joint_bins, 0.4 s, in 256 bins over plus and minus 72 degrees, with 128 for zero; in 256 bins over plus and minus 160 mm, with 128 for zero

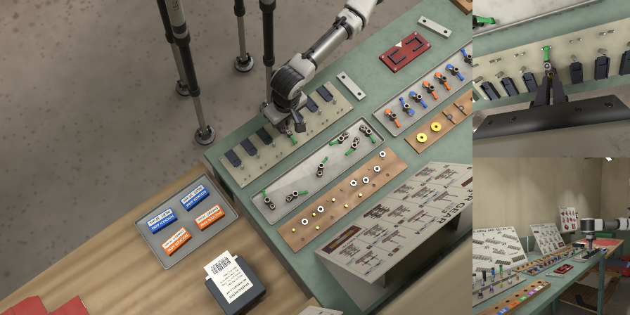R joints -63 89 92 131 -88 -89 -81, 603 -15 912, -1 0 -100, 22 -97 0, 7. Torso joints 670. Base. Camera 1161 -326 2236, -36 10 -93, 40 92 -5

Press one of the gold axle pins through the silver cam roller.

128 128 129 128 129 128 128 0 128 128 128 128
